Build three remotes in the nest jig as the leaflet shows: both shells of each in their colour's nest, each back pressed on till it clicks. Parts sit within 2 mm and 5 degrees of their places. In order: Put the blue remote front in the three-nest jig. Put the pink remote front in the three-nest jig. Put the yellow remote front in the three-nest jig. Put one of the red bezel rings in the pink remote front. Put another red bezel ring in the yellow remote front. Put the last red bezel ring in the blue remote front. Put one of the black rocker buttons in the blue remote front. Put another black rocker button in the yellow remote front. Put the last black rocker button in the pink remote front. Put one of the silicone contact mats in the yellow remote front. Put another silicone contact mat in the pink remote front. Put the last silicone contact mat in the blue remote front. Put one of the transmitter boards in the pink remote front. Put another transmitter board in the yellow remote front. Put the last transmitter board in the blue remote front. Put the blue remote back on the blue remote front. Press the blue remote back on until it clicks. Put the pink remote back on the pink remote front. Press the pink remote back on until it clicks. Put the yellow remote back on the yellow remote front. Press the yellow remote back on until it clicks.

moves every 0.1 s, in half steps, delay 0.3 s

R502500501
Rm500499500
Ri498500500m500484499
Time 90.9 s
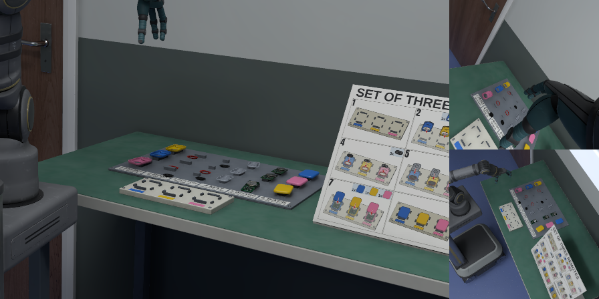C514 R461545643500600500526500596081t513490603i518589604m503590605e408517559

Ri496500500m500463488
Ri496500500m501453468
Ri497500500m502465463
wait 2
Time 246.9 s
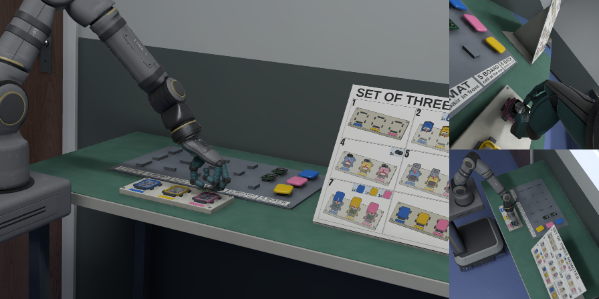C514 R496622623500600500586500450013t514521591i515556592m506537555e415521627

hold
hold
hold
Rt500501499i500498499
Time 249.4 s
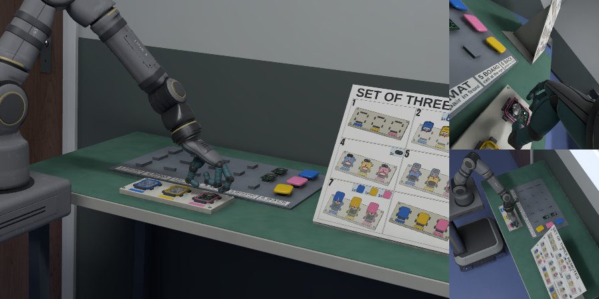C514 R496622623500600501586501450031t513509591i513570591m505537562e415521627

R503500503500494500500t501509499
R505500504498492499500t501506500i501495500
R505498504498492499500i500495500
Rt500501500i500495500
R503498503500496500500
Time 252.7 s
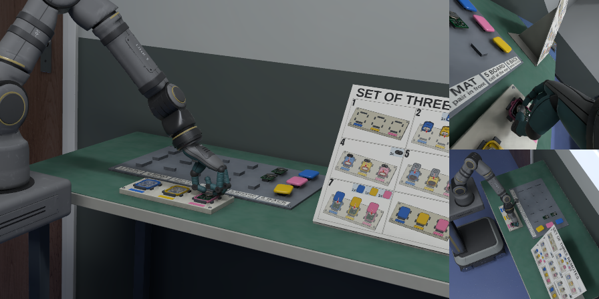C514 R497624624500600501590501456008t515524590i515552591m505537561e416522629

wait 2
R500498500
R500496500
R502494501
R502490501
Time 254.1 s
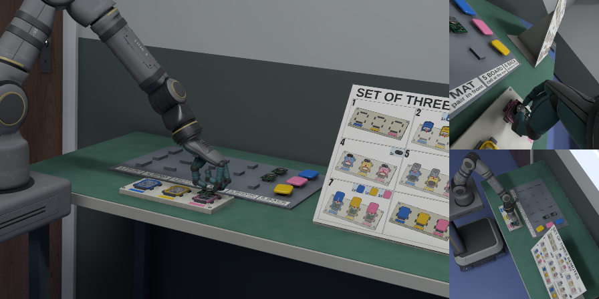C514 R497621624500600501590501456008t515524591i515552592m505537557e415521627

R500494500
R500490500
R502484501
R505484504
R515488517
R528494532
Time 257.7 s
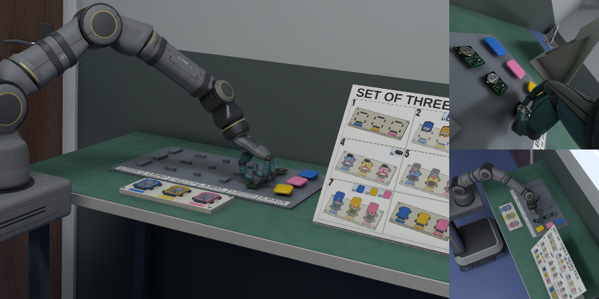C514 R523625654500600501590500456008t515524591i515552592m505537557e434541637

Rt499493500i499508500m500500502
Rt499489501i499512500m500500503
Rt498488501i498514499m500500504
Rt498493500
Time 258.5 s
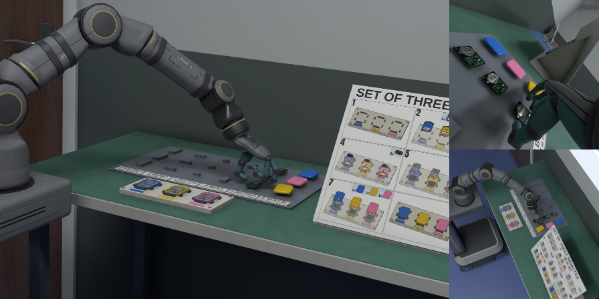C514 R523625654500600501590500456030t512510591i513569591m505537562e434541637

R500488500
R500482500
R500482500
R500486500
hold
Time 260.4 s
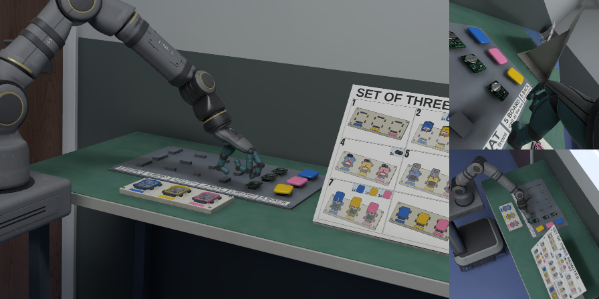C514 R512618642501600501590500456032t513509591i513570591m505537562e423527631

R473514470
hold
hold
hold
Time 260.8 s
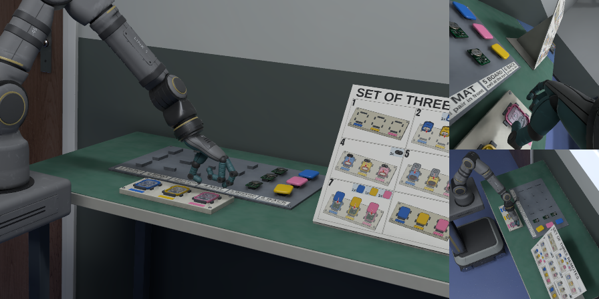C514 R496620625501600500590500456032t513509591i513570591m505537562e414520627

hold
R502496501t500505499i500495500
R504490506
R519486522i500495500
R537484542t500503500i500498500
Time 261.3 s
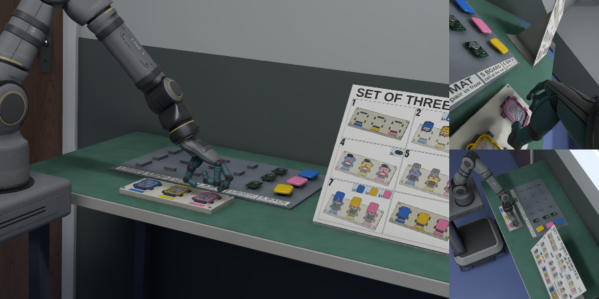C514 R495621623500600500590500456031t513509591i513570591m505537562e414520627

R565488570t501508499i501493498m500500498
R587494596t500501500i500499500m500500501e559544530
R601502615t501504499i501494499m500500499e572560536
R604508618t500497500i499503501m500500501
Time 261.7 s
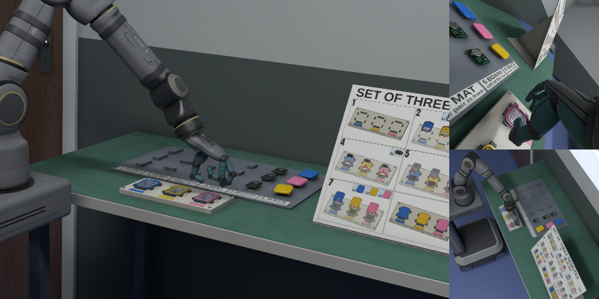C514 R499619627500600500590500456023t513515590i513564591m505537562e415521627

R591514604
R572518584t500497501
R545518554i500501500
R524514531
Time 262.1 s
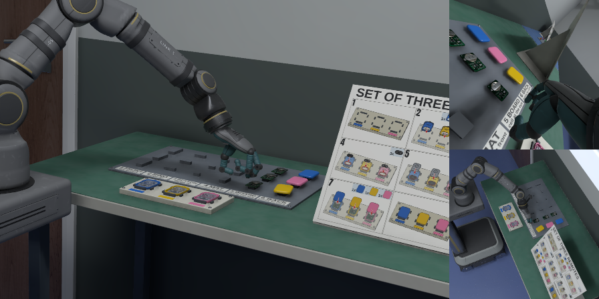C514 R512619642500600499590500456018t514518590i514560591m505537562e425529632

hold
R505504504
hold
hold
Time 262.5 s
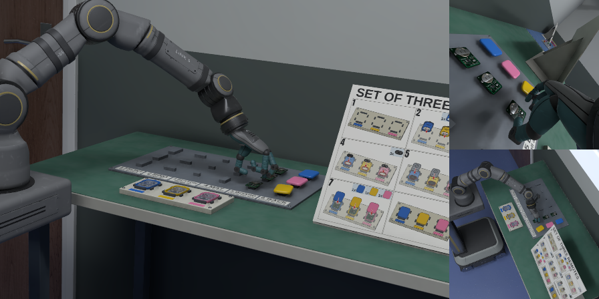C514 R521622653500600499590500455022t514515591i514564591m505537562e432538636

hold
R500510500502500501500
R499518497503500499500
R499522497
R499520497
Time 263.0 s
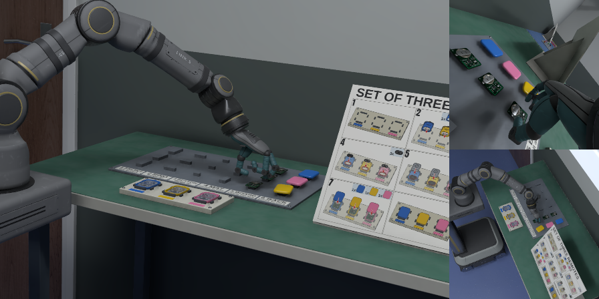C514 R522622653500600500590500456022t514515591i514564591m505537562e432539637

R500514500
hold
hold
hold
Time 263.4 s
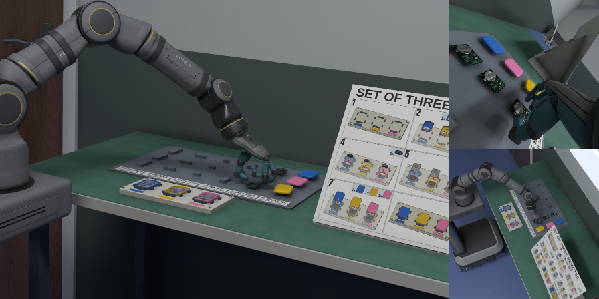C514 R522625653500600501590500456022t514515591i514564591m505537562e433540637

Rt500503500i500497500
Rt500505500i500495500
hold
Ri501495501
Rt501502500i501495501
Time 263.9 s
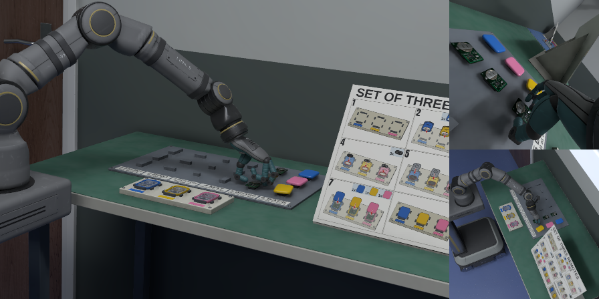C514 R522626653500600501590500456022t514515591i514563591m505537562e433540637

Rt501502500i501495500
hold
Rt500500499i500498499
Rt499502498i500497498m500500497
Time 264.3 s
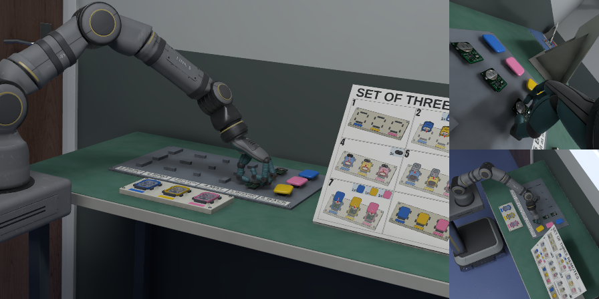C514 R522626653500600501590500456014t514520591i515557592m505537562e433540637

R500498500
R500496500t500504499i500496499
R500494500m500500497
R500492500
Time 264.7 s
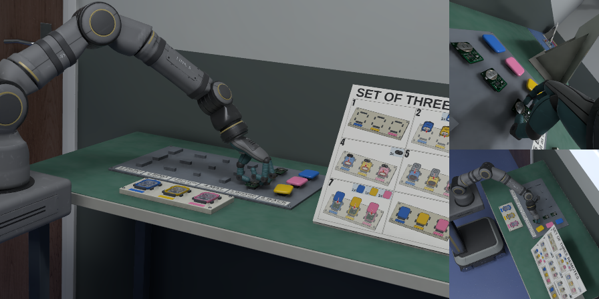C514 R522626653500600501590500456013t514520590i515555591m505537561e433540637

R500492500i501495498m500500497
R500490500
Rm500500498
hold
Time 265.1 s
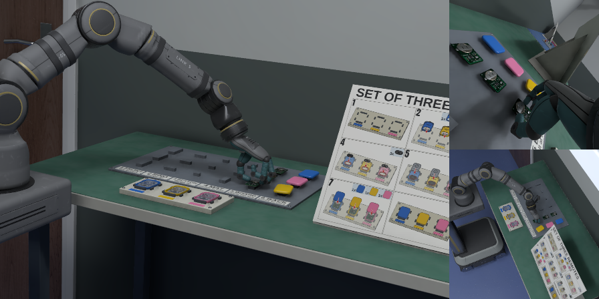C514 R522625653500600501590500456012t514521591i514555592m505537557e433540637

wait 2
R500494500m500501499
R500486500
R499476497
R493470491
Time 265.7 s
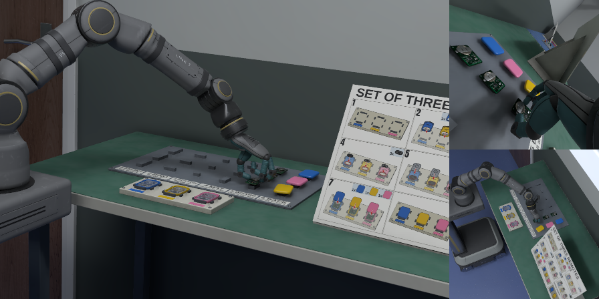C514 R522624653500600501590500456012t514522591i515555592m505537555e433539637

R475472471
R453478450
R431486424499502502500
R416494407499504502500
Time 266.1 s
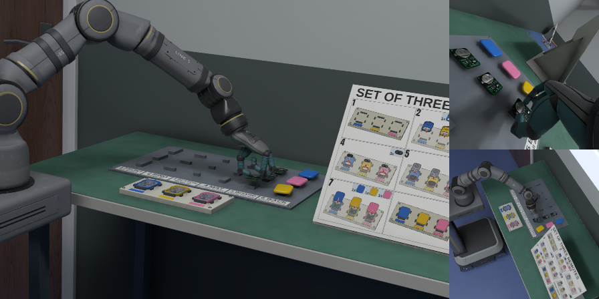C514 R521621652500600501590500456012t514522591i515555592m505538554e432538636

R406498395
R404502394499504502500
R414508406
R432514426
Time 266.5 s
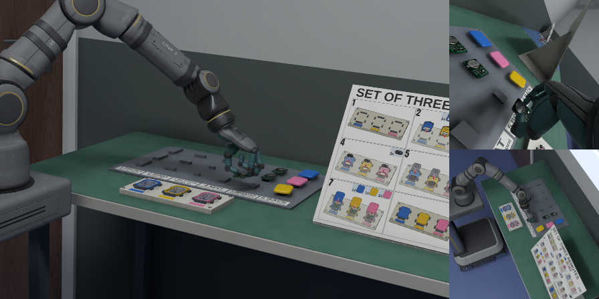C514 R512618642501600501589500455012t514522591i515555592m505538554e425529632

R456516453499502502500
R477514476
hold
R497504497
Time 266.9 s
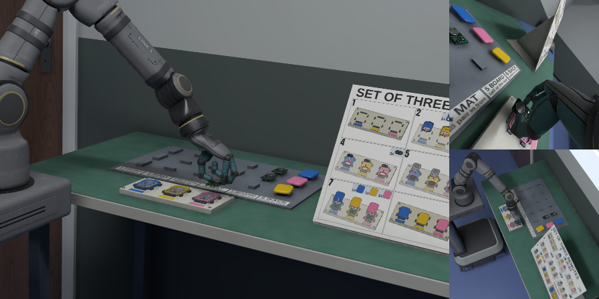C514 R499619627500600501589500454012t514522591i515555592m505538554e415521627

hold
hold
hold
R500508500
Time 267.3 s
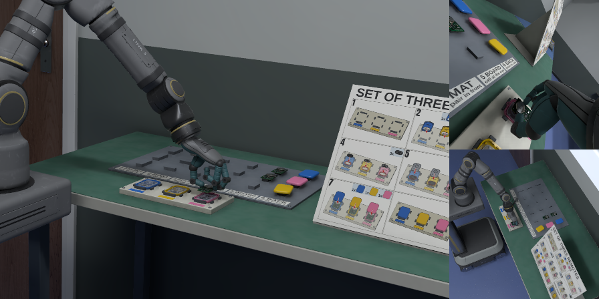C514 R496621624500600501588500453012t514522591i515555592m505538554e414521627

R501516498498498499500e509506505
R501518498e510508508
R500516500
hold
hold
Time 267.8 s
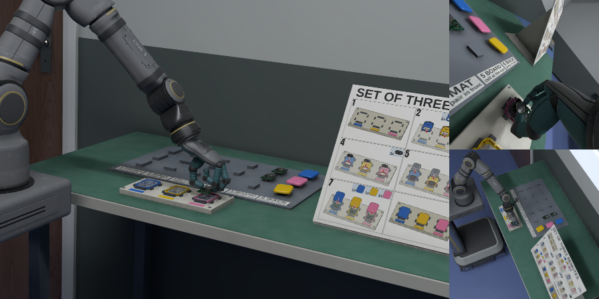C514 R496622623500600500589500453012t514522591i515555592m505538554e415521628

R500502500
hold
hold
hold
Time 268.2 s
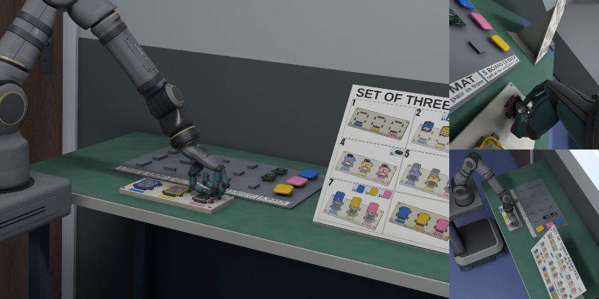C514 R496624623500600500589500454012t514522591i515555592m505538554e416522629

Rt500501499i501497499
Rt500499500i500499500
Ri500501500
Rt500498500i500502500
Rt500497500i500503500
Rt499497500i499504500
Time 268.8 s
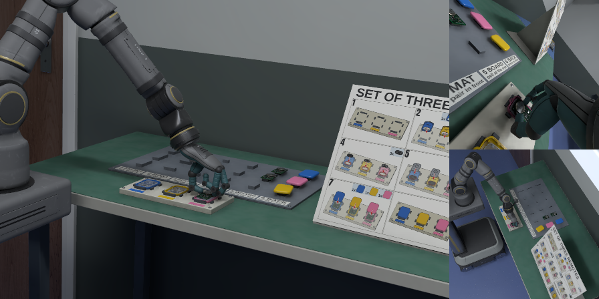C514 R495624623500600500589500454013t514521591i515555592m505538554e416522629

Rt499492500i499509499m500499503
Rt499491500i498511499m500500505
Rt499493500m500500505
Rm500500505
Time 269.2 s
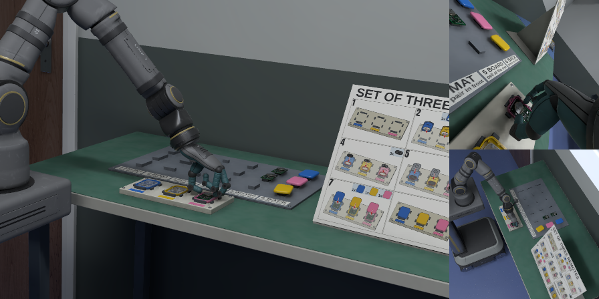C514 R495624623500600500589500454017t514518591i515558592m505538554e416522629

hold
hold
R502496501
R502488501
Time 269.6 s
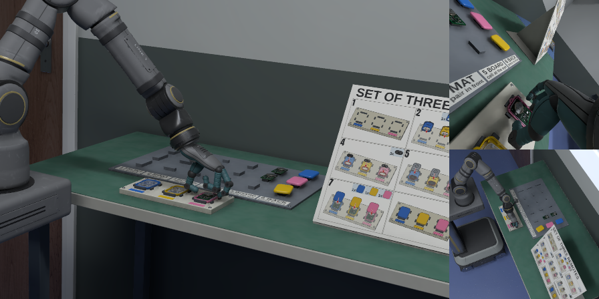C514 R495624623500600500589500454030t513510591i513568591m505537559e416522629

R502482501
R500482500
hold
R500492500
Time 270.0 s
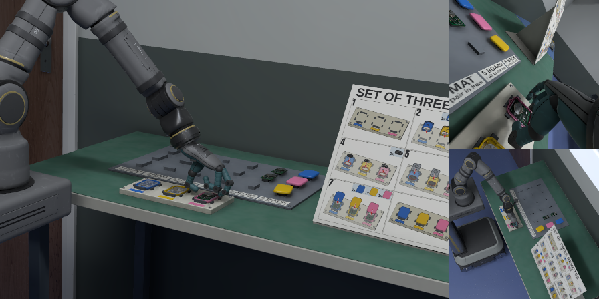C514 R496624623500600500589500454031t512510591i513569591m505537562e416522628

hold
hold
hold
R501496503t500503499i500497500
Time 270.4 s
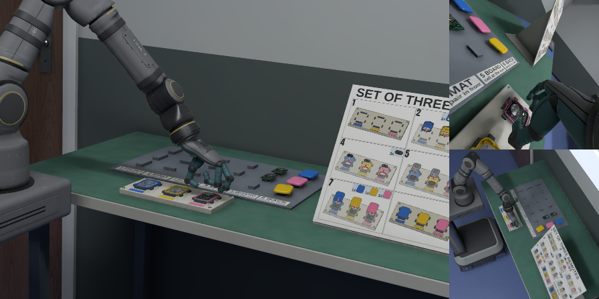C514 R496621623500600500589500454031t512510591i513569591m505537562e415521627

R504490506t501505499i501495500
R515486521t501504500i500498500
R530484539t501505500i501495499
R552488565t500500501i500498500
R568492589t500503499i501496499
